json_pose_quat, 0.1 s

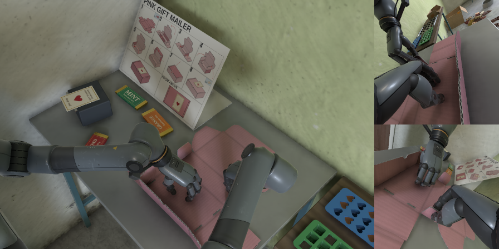R 635 -158 51, 0 1 -100, 5 100 1, 0, tips 16 39 123, 24 52 125, 6 54 124, -13 54 122. L 533 -45 19, 1 1 -100, -50 86 0, 29, tips 17 -24 123, 26 -70 125, 6 -69 124, -15 -70 121. Base. Camera 137 -507 1024, 44 49 -75, 74 -68 0
{"right": {"position": [0.635, -0.158, 0.051], "rotation": [0.001, -0.025, -1.000, -0.003], "gripper": 0.000, "thumb": [0.016, 0.039, 0.123], "index": [0.024, 0.052, 0.125], "middle": [0.006, 0.054, 0.124], "ring": [-0.013, 0.054, 0.122]}, "left": {"position": [0.533, -0.045, 0.019], "rotation": [0.004, -0.260, 0.966, 0.002], "gripper": 0.029, "thumb": [0.017, -0.024, 0.123], "index": [0.026, -0.070, 0.125], "middle": [0.006, -0.069, 0.124], "ring": [-0.015, -0.070, 0.121]}, "base": [0.000, 0.000, 0.000]}

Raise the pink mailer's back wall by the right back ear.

{"right": {"position": [0.638, -0.159, 0.048], "rotation": [0.004, -0.026, -1.000, -0.003], "thumb": [0.021, 0.065, 0.111], "index": [0.023, 0.038, 0.118], "middle": [0.006, 0.048, 0.121], "ring": [-0.013, 0.048, 0.120]}, "left": {"position": [0.532, -0.043, -0.004], "rotation": [-0.001, -0.259, 0.966, 0.017], "gripper": 0.043, "thumb": [0.015, -0.021, 0.124], "index": [0.027, -0.092, 0.125], "middle": [0.006, -0.069, 0.125]}}
